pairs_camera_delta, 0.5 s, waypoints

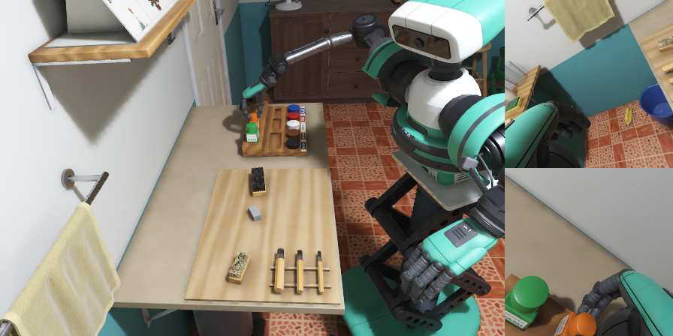R 3 -206 1572, 7 83 55, -99 0 13, 20, tips 15 27 124, 24 62 125, 7 63 125, -10 43 55, -22 42 50. L 318 194 712, 8 81 58, 97 -20 15, 85, tips 15 3 125, 21 -97 125, 4 -97 125, -12 -97 122, -28 -98 106. Base. Camera 857, -8 -81 -58

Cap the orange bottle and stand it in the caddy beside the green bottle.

R: position x=+0 y=+1 z=+1 grip=+7 thumb thumb_x=+0 thumb_y=-4 thumb_z=+0 index index_x=+0 index_y=+3 index_z=+0 middle middle_x=+0 middle_y=+3 middle_z=+0 ring ring_x=+0 ring_y=+0 ring_z=+0 little little_x=+0 little_y=+0 little_z=+0 | L: position x=+0 y=+0 z=+0 grip=-1 index index_x=+0 index_y=+0 index_z=+0 middle middle_x=+0 middle_y=+0 middle_z=+0 ring ring_x=+0 ring_y=+1 ring_z=+0 | base forward=+0 left=+0 turn_left=+0.0
